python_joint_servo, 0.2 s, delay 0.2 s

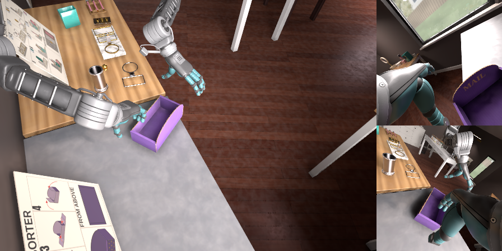R joints 30 23 -42 81 -107 88 94, 458 -96 952, 0 1 -100, -47 88 1, 70, tips 15 4 124, 21 89 126, 4 89 125, -12 89 122. L joints -14 21 -36 120 -30 -78 67, 379 157 937, 9 3 -100, -91 -41 -10, 96, tips 15 37 106, 21 -130 107, 4 -130 108, -13 -131 104. Torso joints 545. Base. Camera 924 -209 1607, -46 36 -81, 53 84 7
right.servo_j([0.525, 0.406, -0.725, 1.410, -1.859, 1.530, 1.640])
right.gripper.move(0.070)
right.move_thumb(0.015, 0.004, 0.124)
right.move_index(0.021, 0.089, 0.126)
right.move_middle(0.004, 0.089, 0.125)
right.move_ring(-0.012, 0.089, 0.122)
left.servo_j([-0.240, 0.371, -0.621, 2.099, -0.524, -1.366, 1.176])
left.gripper.move(0.096)
left.move_thumb(0.015, 0.037, 0.106)
left.move_index(0.021, -0.130, 0.107)
left.move_middle(0.004, -0.130, 0.108)
left.move_ring(-0.013, -0.131, 0.104)
torso.move(0.545)
base.move(0.000, 0.000, 0.000)

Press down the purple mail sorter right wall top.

right.servo_j([0.532, 0.400, -0.727, 1.399, -1.860, 1.530, 1.637])
right.gripper.move(0.071)
right.move_middle(0.004, 0.090, 0.125)
left.servo_j([-0.240, 0.369, -0.622, 2.096, -0.527, -1.366, 1.178])
